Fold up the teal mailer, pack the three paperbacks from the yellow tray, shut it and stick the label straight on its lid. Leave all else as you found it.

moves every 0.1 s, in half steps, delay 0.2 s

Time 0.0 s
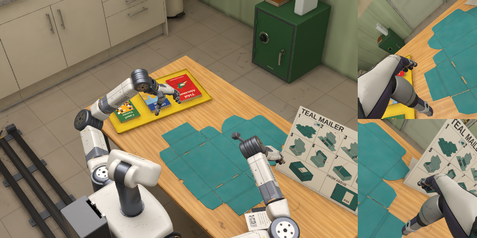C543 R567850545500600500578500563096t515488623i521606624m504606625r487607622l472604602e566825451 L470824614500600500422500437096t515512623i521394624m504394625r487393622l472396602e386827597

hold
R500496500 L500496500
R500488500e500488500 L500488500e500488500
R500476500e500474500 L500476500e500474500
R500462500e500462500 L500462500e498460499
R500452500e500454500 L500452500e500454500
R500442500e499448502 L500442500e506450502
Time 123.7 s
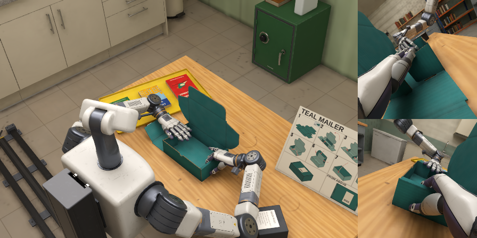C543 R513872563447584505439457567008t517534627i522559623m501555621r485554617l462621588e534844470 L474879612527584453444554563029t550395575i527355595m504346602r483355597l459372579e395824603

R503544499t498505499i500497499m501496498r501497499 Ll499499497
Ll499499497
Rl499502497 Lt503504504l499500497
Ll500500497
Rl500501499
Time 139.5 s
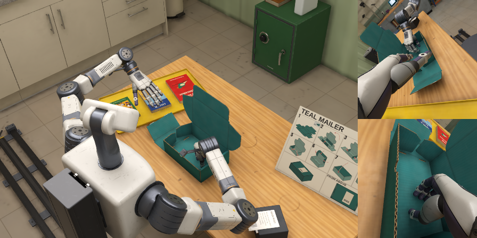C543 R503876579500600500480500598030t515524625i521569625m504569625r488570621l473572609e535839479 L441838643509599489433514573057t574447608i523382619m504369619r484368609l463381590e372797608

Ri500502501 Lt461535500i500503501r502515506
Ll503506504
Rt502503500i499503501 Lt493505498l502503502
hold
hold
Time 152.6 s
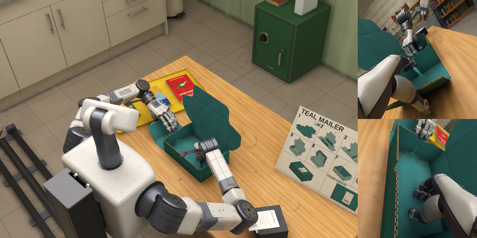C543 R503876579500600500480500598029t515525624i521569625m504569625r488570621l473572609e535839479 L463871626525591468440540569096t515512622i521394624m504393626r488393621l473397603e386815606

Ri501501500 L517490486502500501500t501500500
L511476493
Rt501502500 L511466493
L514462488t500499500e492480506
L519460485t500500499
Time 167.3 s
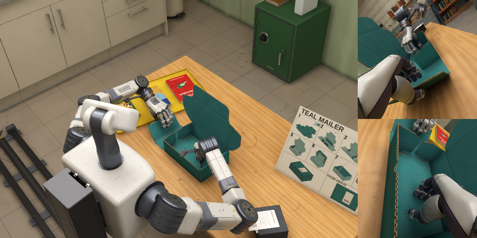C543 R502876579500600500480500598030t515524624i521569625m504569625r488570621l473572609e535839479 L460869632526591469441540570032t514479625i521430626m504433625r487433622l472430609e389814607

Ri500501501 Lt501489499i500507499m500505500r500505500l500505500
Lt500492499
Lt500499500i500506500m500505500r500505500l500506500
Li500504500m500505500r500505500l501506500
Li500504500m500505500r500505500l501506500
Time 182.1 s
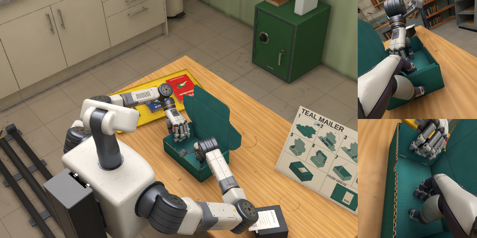C543 R502876579500600500480500598029t515525624i521570625m504569625r488570621l473572609e535838479 L474869609494591459439529574016t516468626i522437626m504437625r486438621l470405606e400816607

Ll498491494
hold
hold
Lt501481494i499510498m501509499r502510498l500495496
Lt502477492i499515495m501514493r503514494l498493494
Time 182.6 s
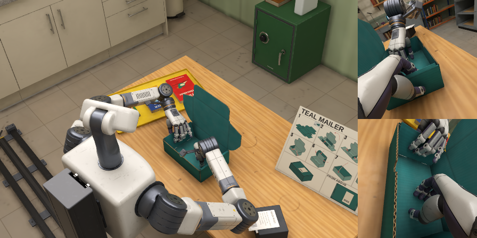C543 R502876579500600500480500598029t515525624i521569625m504569625r488570621l473572609e535838479 L474869609494591459439529574016t515468626i522437626m503437625r486438621l466388597e400816607

Rt499501500 Ll497494494
hold
Ll498496496
Rt499501500 Ll499496496
Ri500499501 Li499512495l499496496
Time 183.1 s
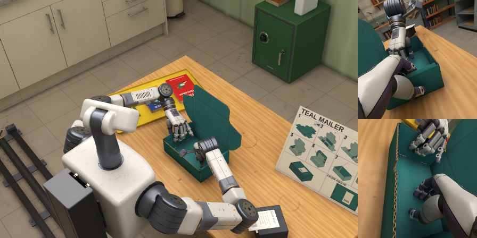C543 R502876579500600500480500598030t515524624i521569625m504569625r488570621l473572609e535838479 L474869609494591459439529574013t516467626i522440626m503439625r487440620l464382592e400816607

Ll499496496
hold
hold
Ri500501500 L501512504489500501500
L500518506480502502500t501486496i499507497m501507496r501507497
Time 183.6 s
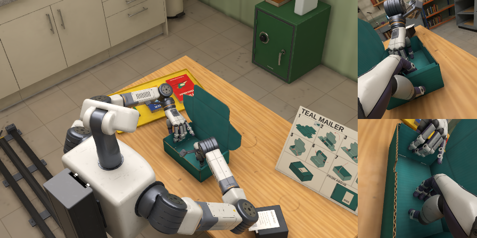C543 R502876580500600501480499598030t515523624i521568626m504569625r488570621l473572609e535839479 L474869609494591460439529574013t516467626i522439626m503439625r487440620l463378587e400816607

L498524506476502497500
Ri501501500 L499530504478500491500i499508497r501507497
L497536501486498491500
Rt500502501i501501500 L500538500
L503538499
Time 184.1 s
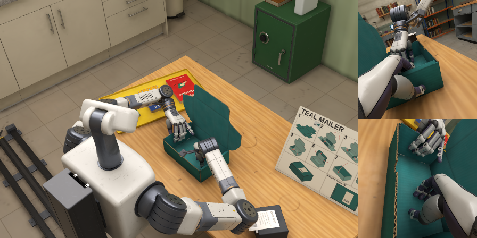C543 R502876579500600501480499598030t515524624i521569626m504569625r488570621l473572609e535839479 L474871609496585447442541570011t517465625i521438625m504440624r487440620l462378587e406819605

Ri500501500 L503542497
L503544497
L501546496497500503500
Rt502500500 L501546496l499499498
Rt502499500i500499500 Lt498494499i500504499
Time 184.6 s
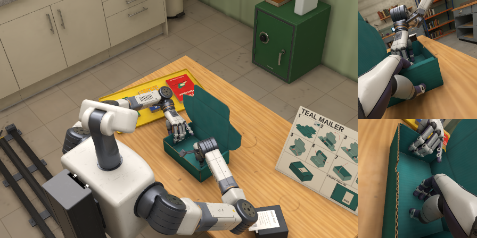C543 R502876579500600501480500598028t514526625i521570626m504569625r488570621l473572609e535838479 L474872610498585447443542570007t519463624i521440625m504442622r488443619l462378587e408820604

Lm500504498l498499499
Rt503498501
Ll499499498
Ri499500500 Lt495497499i500497500m501505497r500497500l500499498
Lt497498500i499497500r501497500
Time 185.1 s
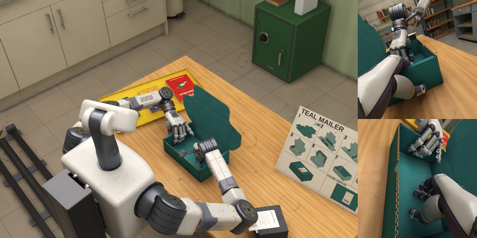C543 R502876579500600501480499598029t514525624i521569625m504569625r488570621l473572609e535839479 L474873610498585448443542571008t521465625i522440624m504444621r488445618l461377586e408820604

Rt503498501 Li499497500l500498498
Li499497500r501497500
Rt503498501 Ll499499498
Li500497500r501497499l498499499
Rt504497501 Li500497500r501497499l496499499
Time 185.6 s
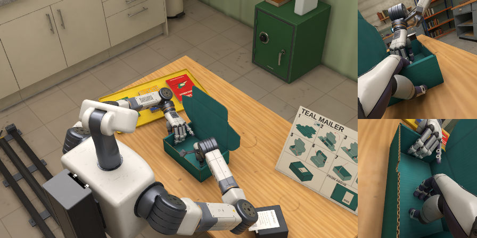C543 R502876579500600501480499598029t514525624i521569625m504569625r488570621l473572609e535839479 L474874610500586448444542571012t520467626i521435625m505445621r489441618l462375584e408821604

Lt497497499i501497500
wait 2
Ri501500500
hold
Ri501501500
Rt503497501i500501500
L499530497
L499534497
Rt503496500 L498538499
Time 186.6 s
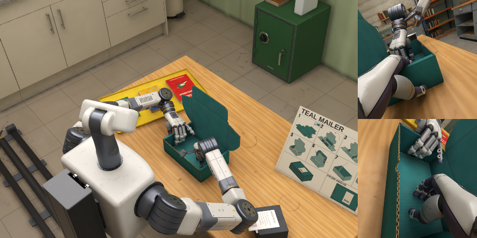C543 R502876579500600501480500598029t515525624i521569625m504569625r488570621l473572609e535838479 L474874609500586448444543571015t520467625i522430625m505445620r490437617l459374581e407821604

L498540499
Rt503496501 L499542497i500497499r499497500l503503504
Ll504503504
L497538497l504503504
Lt497497500i500497500r498497499l501503504
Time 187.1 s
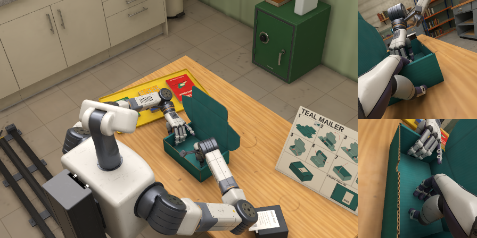C543 R502876579500600501480499598029t515525624i521569625m504569625r488570621l473572609e535839479 L474875610502586449445543571016t520467625i522428624m505445620r489435617l462375583e408821603

Li500496500l498502503
R502526501i499500500 L497536497t498498499i500498500m500503498r499498500l498501502
R502514501497502501500t504495501 L497524497t499499499i500501500m500501499r501501501l499500500
R504496501 L497512497t500501499m500499500r501501501l501499498
R504470501i500499500 L496502499t500502500i500499500m500497500r501499501l501500500
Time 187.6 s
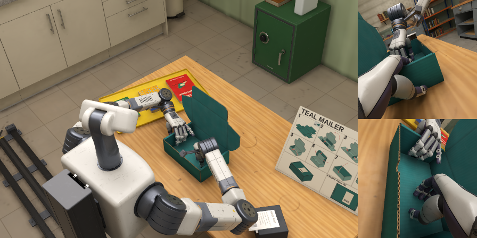C543 R502876579500600501480499598029t515525624i521570625m504569625r488570621l473572609e535839479 L474875610502586449445543571018t520468626i522425624m505445620r487432616l463375583e408821603

R504442501500504500500t500498501 L497492497t500503500i500499500m500496500r501499500l501500500
R502420501t497503500 L497480497i500502500r500502500l499500499
R502414501500504500500 L499470497t499506500i500505501m500494502r500504501l501504504e496482507
R500410500500504500500 L500458500t497505499i499506501m500493503r499501503l504511511
R504418493500506500500 L500448500t496503499m500493504r499498503l505513512
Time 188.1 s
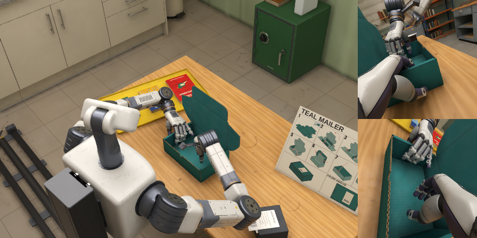C543 R503865579500600500482500598032t517522625i521569625m504569625r488570621l473572609e537835480 L474872609497585447442542570023t520472625i522427624m505441620r489433617l465377585e406821604

R530444465500514500500 L497432501500498500500m500495503r499497502l505512510
R559474433500524500500 L490420505502494501500t498500500i500500501m500496502l503509506
R576490413500532500500 L471426518509484505500r500498501l502509505
R577492411500532500500e535494404 L452444531515476507500t499500500l501507504e412458512
R577494411500532500500 L437466541518468508500l500505503e400458506
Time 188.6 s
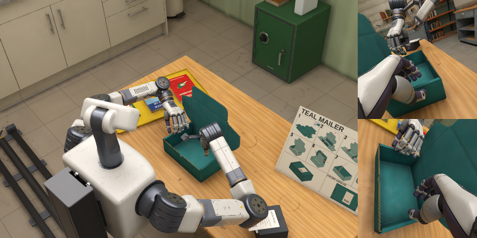C543 R513850568500600500498500600030t516524625i521569625m504569625r488570621l473572609e545830473 L472854611498586448438540568030t516476625i521431626m504431625r488431621l472397603e396813608

R575494415498532499500 L436482543521466507500l499505503
R578494414497532501500 L435490545520466509500l500510504
R578492414499532502500 L438490543520468509500l501512503
R577494411500532500500 L439488541520468509500l501512502
R576492413498532499500 L437488541523466507500l501510500
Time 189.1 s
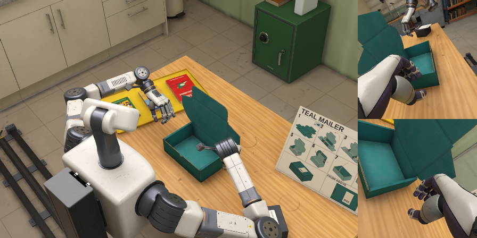C543 R532847546499600501526500596030t516524625i521569625m504569625r488570621l473572609e551827448 L456849622504593464419524553030t515476625i521431626m505431625r488430621l472410609e372803607

R578492414498532499500 L436490543522466509500l499506500
R578492414498532499500 L436490543520466509500l500508500
R578494412498532499500 L438488543520466509500l500508500
R576492413500532500500 L439488541521468507500
R570492419500530500500e489442417 L444490539521470507500
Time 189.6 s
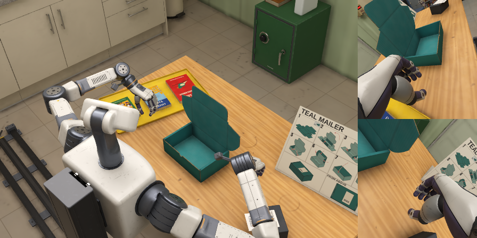C543 R550845526500600500550500587030t516524625i521569625m504569625r488570621l473572609e551821428 L442846632505598482406510532030t515476625i521431626m505431625r488430621l472423609e357797602

R563492428500526500500 L449492536518472508500
R552494443498522499500 L459494529515478507500
R541496456498516499500 L470496522511484506500
R522500476500510500500 L484498512506490502500
L494500505502496501500
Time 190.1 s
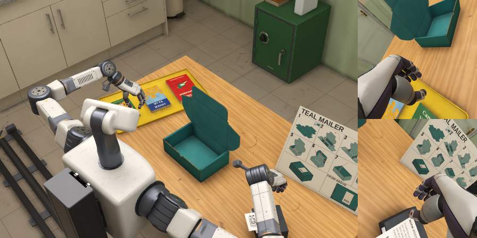C543 R565843508500600500568500573030t516524625i521569625m504569625r488570621l473572609e548808408 L429844642501600498401501510030t515476625i521431626m505431625r488430621l472428609e345790595

hold
hold
hold
hold
hold
R499498497 L499498497
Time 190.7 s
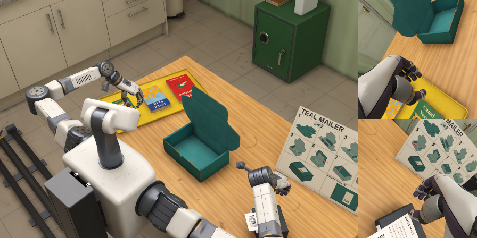C543 R567843506500600500570500571030t516524625i521569625m504569625r488570621l473572609e547805405 L428843643500600500400500507030t515476625i521431626m505431625r488430621l472428609e343789594

R499498496
hold
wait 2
R500498500 L500498500
R500490500e500490500 L500490500e500486500
R500474500e500474500 L500474500e500468500
